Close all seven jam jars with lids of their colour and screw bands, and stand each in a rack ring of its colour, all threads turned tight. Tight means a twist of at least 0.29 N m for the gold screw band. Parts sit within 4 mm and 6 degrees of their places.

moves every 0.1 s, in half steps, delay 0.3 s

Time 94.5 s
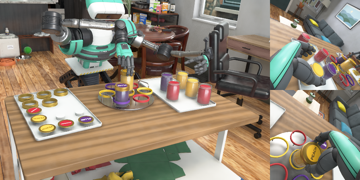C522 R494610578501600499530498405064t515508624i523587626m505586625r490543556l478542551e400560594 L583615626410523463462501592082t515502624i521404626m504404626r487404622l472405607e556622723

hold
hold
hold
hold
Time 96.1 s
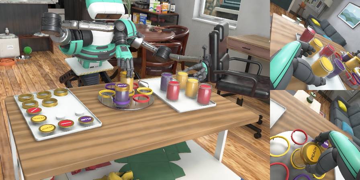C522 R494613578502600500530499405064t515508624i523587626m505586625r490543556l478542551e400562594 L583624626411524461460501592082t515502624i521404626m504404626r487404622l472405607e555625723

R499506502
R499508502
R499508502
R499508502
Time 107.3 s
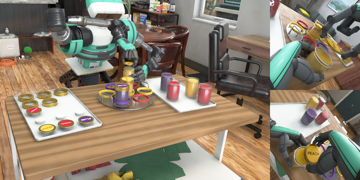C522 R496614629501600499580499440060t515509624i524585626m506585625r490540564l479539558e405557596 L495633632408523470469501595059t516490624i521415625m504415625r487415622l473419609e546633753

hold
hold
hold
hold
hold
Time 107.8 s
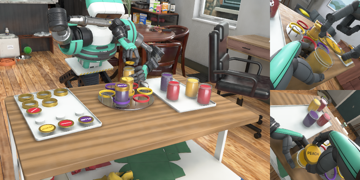C522 R497614630501600499581499441060t515509624i524585626m506584625r490540564l479539558e407557596 L495633632408524470469502595059t516490625i521415625m504415625r487415621l473419609e546633753

R499504502
R498510503
R497520505499500502500
R496526507e509500501
R497528505497500501500e507500500
R499524502498500499500e506502499
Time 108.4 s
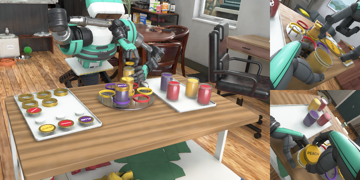C522 R497615631501600499581498441060t515509624i524585626m506584625r490540564l479539558e407557596 L495633632408524470469502595059t516490625i521415625m504415625r487415621l473419609e546633753

R497520501
R500510500m500499500
R500506500t500501500 Lt501459489i499523497l498500500
Rt500499500i500501500m500501500
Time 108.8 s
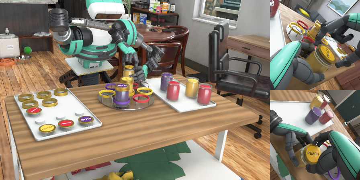C522 R497620631501600498581498441060t515509624i524585626m506584625r490540564l479539558e409558596 L495633632408524470469502595059t516490625i521415625m504415625r487415621l473419609e546633753

R500500500t500498500i500502500m500502500
Rt500498500i500503500m500503500
Rt500497500i500503500m500503500
Rt500495500i500504500m500505500r500500501l500500501
Rr500500502
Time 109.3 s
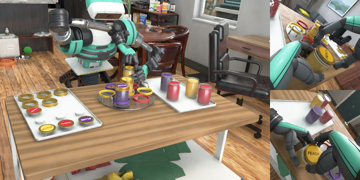C522 R496622632501600498581498441062t515508624i524586626m506586625r490540564l479539558e409558596 L495633632408524470469502595059t516490624i520415625m504415625r487415621l473419609e546633753

Rm500502500l500500502
hold
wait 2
R498492499
R495484497t500497500i500503500m500503500
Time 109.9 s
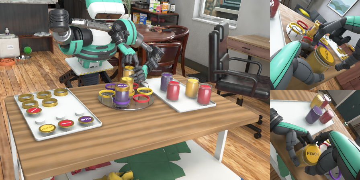C522 R496621632501600498581498441072t515503624i524590626m506591626r490540566l479539560e409558596 L495633632408524470469502595059t516490624i520415625m504415625r487415621l473419609e546633753

R481472488500498500500i500504500
R462464478500496500500
R437456462500494500500
R416454449500494500500e371530501 L500500500502500501500
R404454442502492501500e358546511
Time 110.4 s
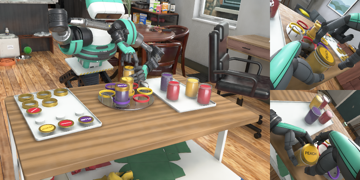C522 R495619631501600498581498441076t515501624i524593626m506593626r490540566l479539560e406558596 L495633632408524470469502595059t516490624i520415625m504415625r487415621l473419609e546633753

R400456441502490501500e358562521
R398458440500490500500e365574533
R398458437499492502500
R396466436501492503500
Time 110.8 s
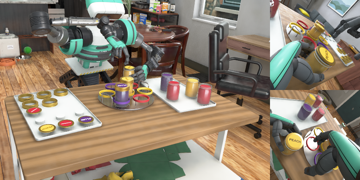C522 R480610621501600498584498445078t515500624i524594626m506593625r490540566l479539560e382564596 L495633632408524470470502595059t516490624i520415625m504415625r487415621l473419609e546633753

R396472436501490503500
R394484435500490500500
R393496437500492500500
R395514438501492503500 Lt500459489m501513498
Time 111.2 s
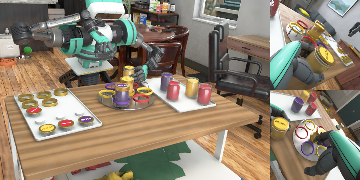C522 R459602609502600498587497451078t515500624i524594626m506593625r490540566l479539560e358580604 L495633633408524470470502595059t516490624i520415625m504415625r487415621l473419609e546633753

R399530438501490503500
R406546440501490503500
R408560444499492502500e469564575
R410568448499492502500e479558570
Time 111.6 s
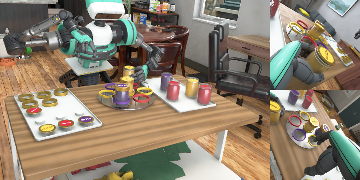C522 R438601597503600498590497456078t515500624i524594626m506593625r490540566l479539560e343597617 L495633633408524470470502595059t515490624i520415625m504415625r487415621l473419609e546633753

R410572448499490502500e485548564
R410572448501490503500e489534555
R412572449501490503500e493526545
R418566450500492500500e497522534
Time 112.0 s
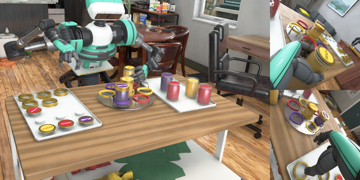C522 R419612585503600499592497462078t515500624i524594626m506593625r490540566l479539560e337609632 L495633632408524470470501595059t515490624i520415625m504415625r487415621l473419609e546633753

R426560455500492500500e498512522
R445546467499494502500e499508513
R465528480
R485510490
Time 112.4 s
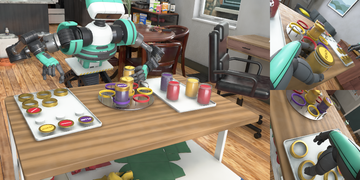C522 R401626575503600499595497468078t515500624i524594626m506593625r490540566l479539560e335615642 L495633632408524470470501595059t515490624i520415625m504415625r487415621l473419609e546633753

hold
R500500500
hold
hold
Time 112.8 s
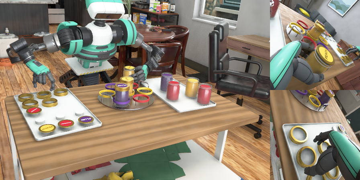C522 R393633570502600499596497471078t515500624i524594626m506593625r490540566l479539560e335616644 L495633632408524470470501595059t515490624i520415625m504415625r487415621l473419609e546633753

R500504500
R500512500
R500522500
R502530501
R502532501 Lt502459489i501522497r500507500
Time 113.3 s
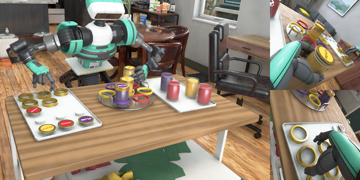C522 R393634570502600499596498471078t515500624i524594626m506593625r490540566l479539560e335616644 L495633632408524470470501595059t515490624i520415625m504415625r487415621l473419609e546633753

R500528500
R500520500
R500510500
hold
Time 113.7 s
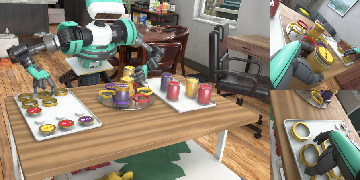C522 R393640570502600499596498471078t515500624i524594626m506593625r490540566l479539560e335617646 L495633632408524470470501595059t515490624i521415625m504415625r487415622l473419609e546633753

R500500500
Rt500503500i500499500m500497500e503508499
Rt500509500i500494500m500492500
Rt500505500i500490500m500490500
Rt500505500i500491500m500495500
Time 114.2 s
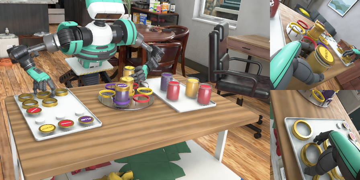C522 R393642570502600499596498471078t515500624i524594626m506593625r490540566l479539560e335617646 L495633632408524470470501595059t515490624i521415625m504415625r487415622l473419609e546633753

Ri500503499m500500499
Rt500510500i500503500m500499499r500500499l500500499
Rt501515500i499500500m500496499r500500497l500500497
Ri499496501m500493500l501500497
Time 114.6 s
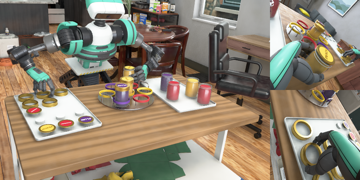C522 R393642570502600499596498471067t515504624i524587626m506586626r490540566l479539560e335618646 L495633632408524470470501595059t515490624i521415625m504415625r487415622l473419609e546633753

Rt500513499i499493500m500490499r500500497
Rr500500497l501501498
Rl501500498 Lt503459490i499523497m500514498
Ri500495500r500500497l500500498
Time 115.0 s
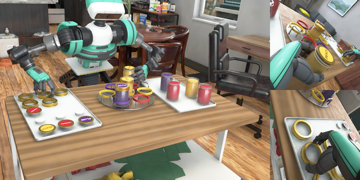C522 R393642570502600499596498471066t515508624i524590626m506589625r490540563l479539557e335618646 L495633632408524470470501595059t515490624i521415625m504415625r487415622l473419609e546633753

Rr500501497l500500498
hold
R502496501r500501498l500501498
R502488501500498500500
R505472503500492500500r500501498l500501498
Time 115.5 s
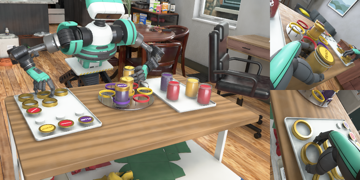C522 R393642570502600499596498471065t515508624i524589625m506588625r490540559l479540554e335618646 L495633633408524470470501595059t515490625i521416625m504415625r487415622l473419609e546633753

R513452506500484500500
R526428512500470500500
R537410521500452500500r499501499l500501499e511472434
R550404529500438500500e517462421
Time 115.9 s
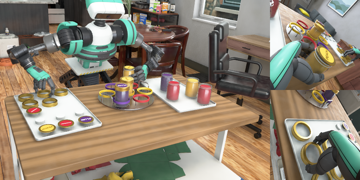C522 R393640570502600499596498473065t515508624i524589625m506588625r490541557l478541552e335617645 L495633633408524470470502595059t516490625i521416625m504415625r487415622l473419609e546633753

R561408534502430501500e522448414
R575428543502426501500e527442417
R588452551502426501500
R598474558500426500500
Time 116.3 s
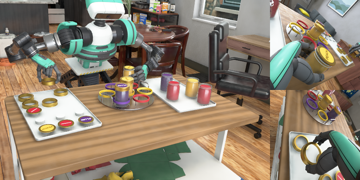C522 R400623574503600499600497503065t515508624i524589625m506588625r490542556l478542551e337612634 L495633632408524470470502595059t516490625i521416625m504415625r487415622l473419609e546633753

R606492565501426498500
R610500565501426498500
R612502566503426499500
R610502565500426500500e587418430
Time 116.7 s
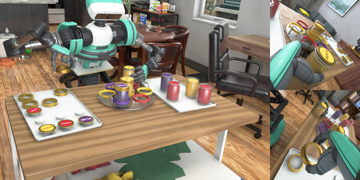C522 R417612584502600500585499552065t515508624i524589625m506588625r490542556l478542551e343600618 L495633632408524470470502595059t516490625i521416625m504415625r487415622l473419609e546633753

R612500566501428498500
R610500565501428498500
R612504566501426498500e640434447
R613502565499426497500e653444460
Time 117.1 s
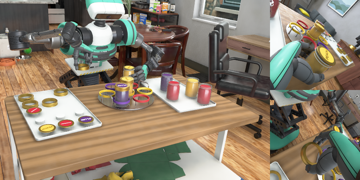C522 R439612597501600501548499588065t515508624i524589625m506588625r490542556l478542551e357585603 L495633632408524470470502595059t516490625i521416625m504415625r487415622l473419609e546633753

R612500566499426497500e664452477
R612500566501426498500e668464493 Lt501459489i500522497r501506500
R609500567500426500500e672478510
R606502565498430499500e664488526
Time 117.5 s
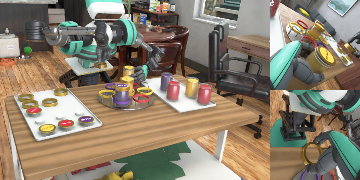C522 R461612610501600501498499600065t515508624i524589625m506588625r490542556l478542551e384571593 L495633632408524470470501595059t516490625i521416625m504415625r487416622l473419609e546633753

R599500561499434497500e651498539
R582500550499446497500e617498544
R557500537500462500500
R530500519498478499500
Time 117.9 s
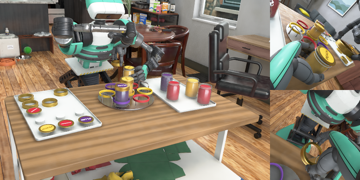C522 R483612623500600502449498586065t515508624i524589625m506588625r490542556l478542551e418566594 L495633632408524470470501595059t515490625i521416625m504415625r487415622l473419609e546633753

R512500508
hold
hold
hold
